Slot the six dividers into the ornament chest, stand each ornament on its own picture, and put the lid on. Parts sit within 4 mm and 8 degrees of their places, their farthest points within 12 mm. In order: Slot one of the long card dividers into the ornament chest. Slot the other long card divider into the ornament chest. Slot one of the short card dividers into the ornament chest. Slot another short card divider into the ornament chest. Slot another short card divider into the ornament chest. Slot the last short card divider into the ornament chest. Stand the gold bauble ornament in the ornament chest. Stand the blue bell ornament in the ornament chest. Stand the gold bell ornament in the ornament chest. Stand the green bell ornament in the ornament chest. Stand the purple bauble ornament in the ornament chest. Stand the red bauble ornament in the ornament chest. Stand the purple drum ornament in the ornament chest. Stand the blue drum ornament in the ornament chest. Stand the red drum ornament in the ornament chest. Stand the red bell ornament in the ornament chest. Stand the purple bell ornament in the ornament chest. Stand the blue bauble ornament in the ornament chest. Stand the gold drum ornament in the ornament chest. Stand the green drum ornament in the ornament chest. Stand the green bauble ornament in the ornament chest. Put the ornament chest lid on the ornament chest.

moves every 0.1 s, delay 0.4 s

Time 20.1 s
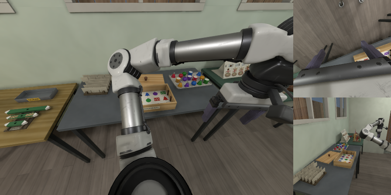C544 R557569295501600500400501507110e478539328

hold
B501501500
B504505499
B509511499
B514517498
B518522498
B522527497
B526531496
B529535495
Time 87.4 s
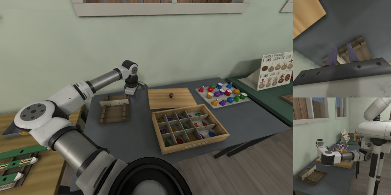C544 R472617366500600500481500402031e419563294

R458504516500492500500
R471506511
R484506507500499501503
R493505503
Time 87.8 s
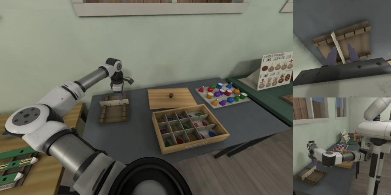C544 R451617374500600500509500400034e417563290

R497503501
R499502500
hold
hold
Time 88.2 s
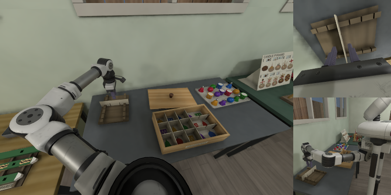C544 R440619378500600500514500401034e417565291

hold
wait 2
R497508499500500500488
R493517499500500500479
R492525499
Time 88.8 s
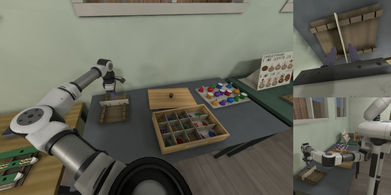C544 R439620378500600500514500401037e417565291

R494527499500500500477
R497524499
R499517499
R500511500
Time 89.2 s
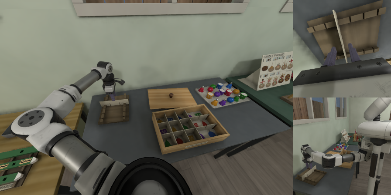C544 R437624378500600500514500401035e417567290

R500506500
hold
hold
R500500500500500500486
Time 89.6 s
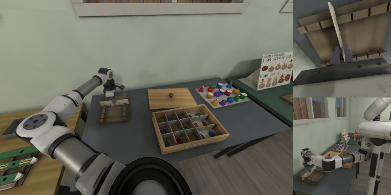C544 R436633378500600500514500401014e416571290

hold
hold
hold
hold
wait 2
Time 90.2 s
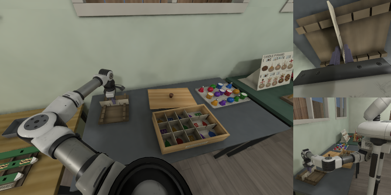C544 R436634378500600500514500401014e416572290

hold
R500491500
R500479500
R501464500
R504455499500501500500
R518456495500503500500
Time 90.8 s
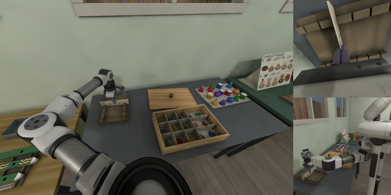C544 R436634378500600500514500401002e416572290

R533465490500505500500
R545481487500510500500
R551493485500515499500
R554499485500517499500
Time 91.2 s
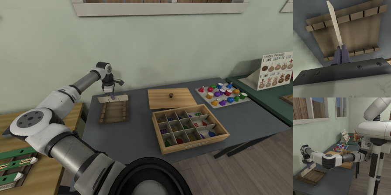C544 R437621378500600500513500401002e417565290

R555500485499517499500
R555500484499518500500
R554500484500518500500
R554500485500518499500
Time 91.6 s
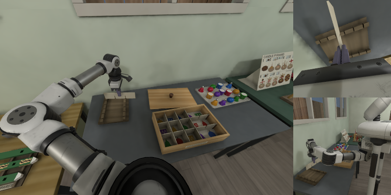C544 R454612372500600501499501400002e418560290

R554500485500517499500
R554500485500517499500
R554500484500517500500
R554500484499518500500
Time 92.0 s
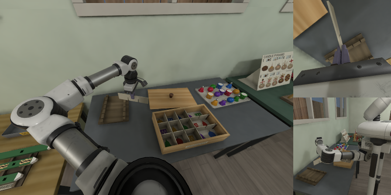C544 R477612365499600500474500403002e421559295

R554500485499518500500
R554500485500518499500
R554500484500517499500
R554500484500517500500
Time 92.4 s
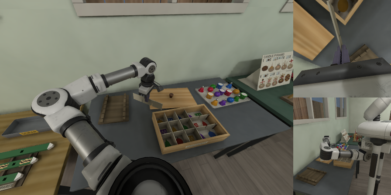C544 R500612359500600501451500413002e428558304

R554500484500518500500
R554500485500518500500
R554499485500517499500
R554499484500517499500
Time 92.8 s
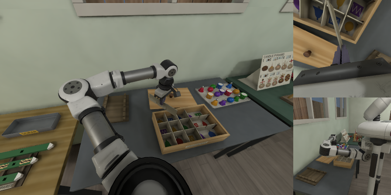C544 R522612352500600500430500429002e439557316

R554500484500518500500
R554501485500518500500
R553501485500517500500
R550503485500512499500
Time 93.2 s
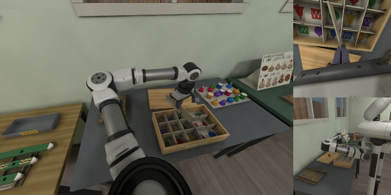C544 R545612345500600500414500449002e457557328

R545505486500508499500
R532507491
R518508495
R507507498
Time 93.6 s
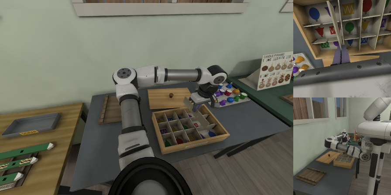C544 R568612339499600500404499473002e478557335

R502505499
hold
R500501500
hold
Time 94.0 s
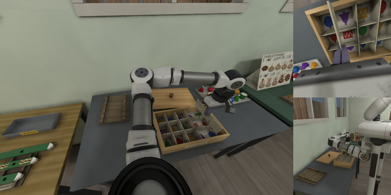C544 R582615334500600500402500480002e491558337

hold
R500502501504500501500
R500504501506500501500
R500506500505500500500
R500506500
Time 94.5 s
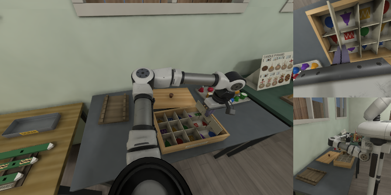C544 R582616334500600500402500480002e492559338

R500506499
R501505498
R501506498499500500500
R500507500498500500500
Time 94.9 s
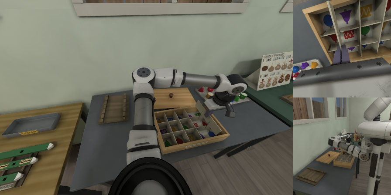C544 R582618334500600506402501480002e492558337

R499508501497500500500
R499509502497500499500
R500512501
R500516500499500500500
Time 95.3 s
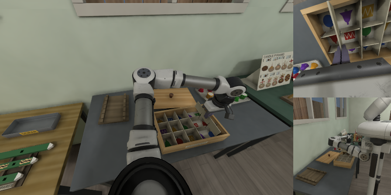C544 R583620334500600505402501480002e493559338

R500522500
R500526500
R500524500
R500519500
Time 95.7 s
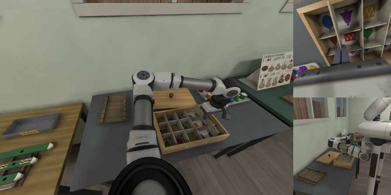C544 R582624334501600502402501479002e492562338

R499512500
R499507500
hold
R500503500
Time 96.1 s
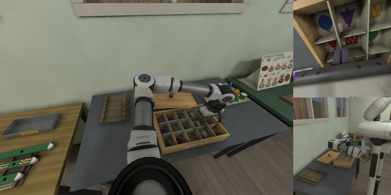C544 R583633334500600501402501479002e492567339

hold
hold
R500500500500500500500
hold
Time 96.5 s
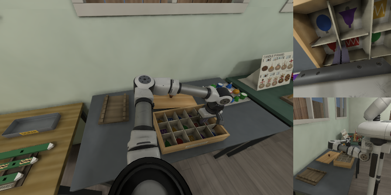C544 R582636334501600501402501479002e492568339

hold
hold
R500500500500500500514
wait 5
R500498500
R500491500
R500481500
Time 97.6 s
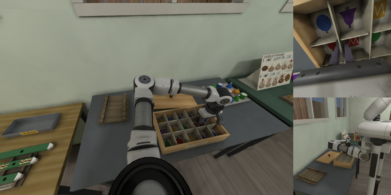C544 R582636334501600501402501479016e492568339

R500469500
R500466500
R500473500
R500484500
R501491500
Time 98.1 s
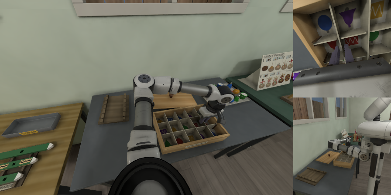C544 R582632334501600501402501479016e492566339

R500496500
R500498500
hold
hold
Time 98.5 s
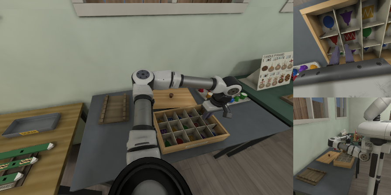C544 R582621334501600501402501480016e492561338

hold
hold
B500498501
B500496502
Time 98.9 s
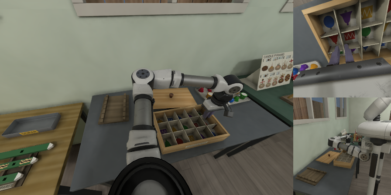C544 R582619334501600501402501479016e492560338

B500493503
B500491503
B500488504
B499486505
B499483507
B500481508
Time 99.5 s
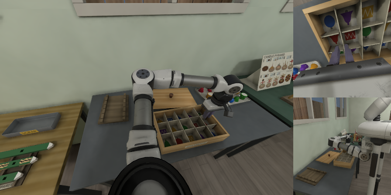C544 R582619334501600501402501479016e492560338

B500479508
B500477509
B499474510
B499472511
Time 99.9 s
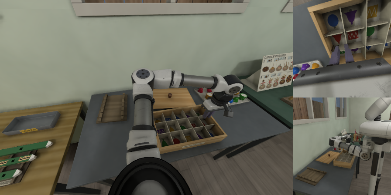C544 R582619334501600501402501479016e492560338

B499470512
B500468512
B500467513
B500465514
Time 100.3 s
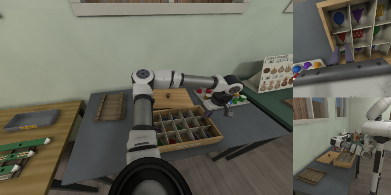C544 R582619334501600501402501479016e492560338

B499463515
B499461515
B499460515
B500459516
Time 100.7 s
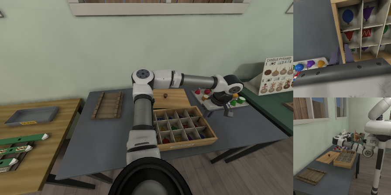C544 R582619334501600501402501479016e492560338

B500458517
B500456517
B499455517
B499455518
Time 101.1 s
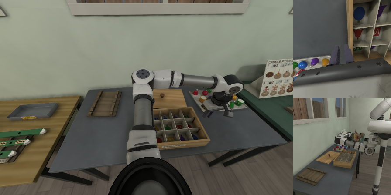C544 R582619334501600501402501479016e493560338

B500454518
B500453518
B500453518
B499453519
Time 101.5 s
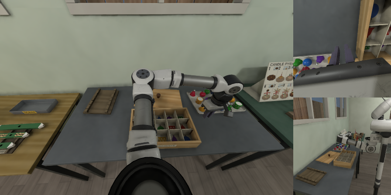C544 R582619334501600501402501479016e492560338

B499452519
B499452519
B500452518
B500453518
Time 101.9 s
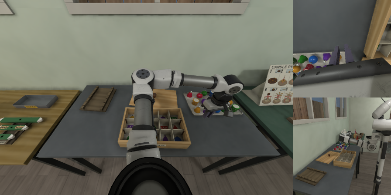C544 R582619334501600501402501479016e491560338

B500453519
B499453519
B499454518
B499455517
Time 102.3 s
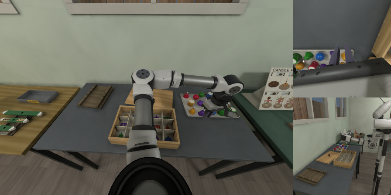C544 R582619334501600501402501479016e492560338

B500456517
B500456517
B500458517
B499459516
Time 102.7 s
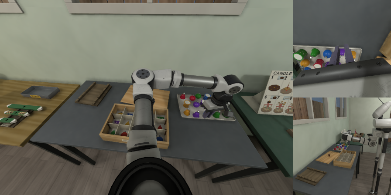C544 R582619334501600501402501479016e492560338

B499460516
B499461515
B500463514
B500465513
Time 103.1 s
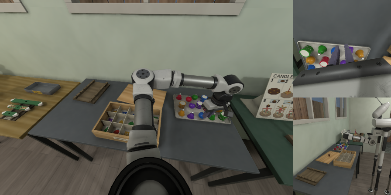C544 R582619334501600501402501479016e492560338

B500467513
B499469513
B499471512
B500473511
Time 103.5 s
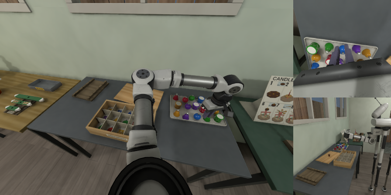C544 R582619334501600501402501479016e492560338

B500475510
B500477509
B499479508
B499481507
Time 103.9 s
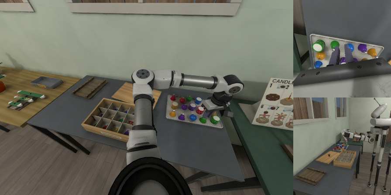C544 R582619334501600501402501479016e492560338

B500483506
B500486505
B500489505
B500491504
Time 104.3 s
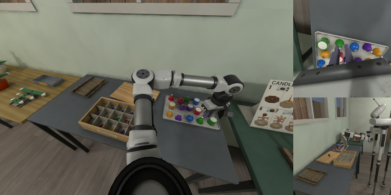C544 R582619334501600501402501479016e492560338

B500494503
B500496501
hold
hold
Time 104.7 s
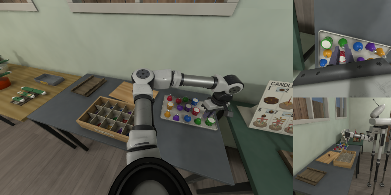C544 R582619334501600501402501479016e492560338

hold
R505502506500498500500
R511505512500495500504
R519509522500491500500
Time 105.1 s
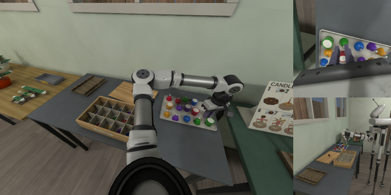C544 R582619334501600501402501479016e492560338

R525511530500488500506
R528512532500487500500
R525511529500488500500
R518508521500491500500
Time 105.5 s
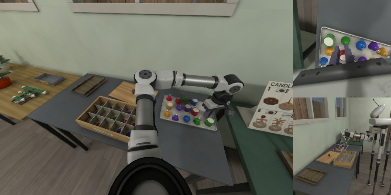C544 R585621337501600501403501475016e494561338

R511505513500495500500
R507502507500497500500
R504501504
hold
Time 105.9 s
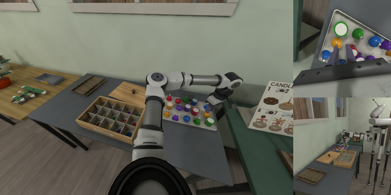C544 R596625350500600500409500458022e505564338

hold
R500500500
hold
R501501500
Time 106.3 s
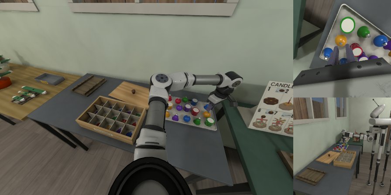C544 R599626353500600500411500455022e510565338

R502505498
R504510497500500500497
R503512497
R502511499
R501507500
R501504500
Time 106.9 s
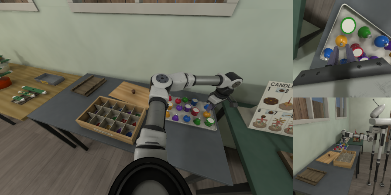C544 R600628352500600500411500455022e510566338

hold
hold
R500500500500500500497
hold
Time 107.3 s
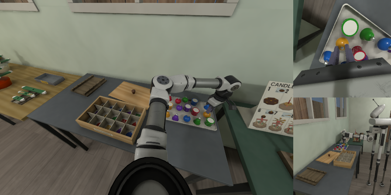C544 R600632352500600500411500455019e511568338

R500500500500500500497
hold
R499500500500500500497
hold
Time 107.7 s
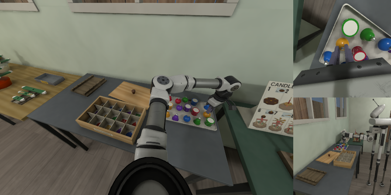C544 R600632352500600500411500455016e511568338

R500500500500500500497
hold
hold
hold
